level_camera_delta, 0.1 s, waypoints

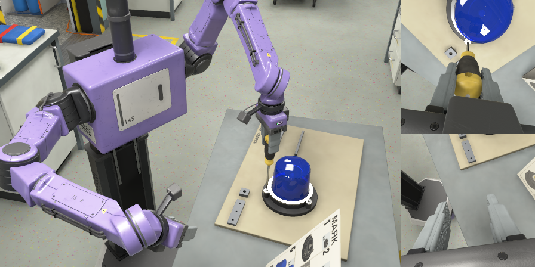R -69 783 660, 36 71 61, 86 0 -50, 50. L 173 782 952, 5 100 1, 33 0 -94, 32. Base. Camera 1864, -2 61 79, 100 3 0

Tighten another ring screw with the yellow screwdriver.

R500500500500500500500 L501504499500501500468 B500500500
